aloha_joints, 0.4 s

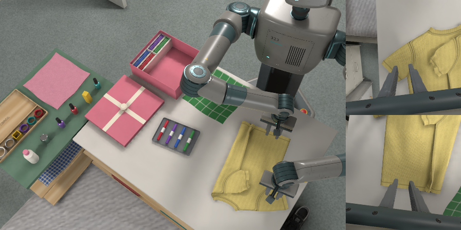R joints 104 7 -100 116 -81 76 -72, 428 69 71, 0 0 -100, -2 -100 0, 31. L joints 92 28 -90 85 92 -92 56, 678 150 73, 0 0 -100, -2 -100 0, 31. Torso joints 591. Base. Camera 1136 56 1527, -38 -26 -89, -42 90 -8
[1.614, 0.492, -1.563, 1.485, 1.602, -1.602, 0.973, 0.24, 1.818, 0.114, -1.750, 2.018, -1.412, 1.331, -1.262, 0.25, 0.591, 0.000, 0.000, 0.000]

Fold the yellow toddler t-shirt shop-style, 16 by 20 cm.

[1.593, 0.551, -1.564, 1.496, 1.585, -1.590, 0.923, 0.24, 1.794, 0.026, -1.752, 1.942, -1.423, 1.328, -1.248, 0.25, 0.591, 0.000, 0.000, 0.000]
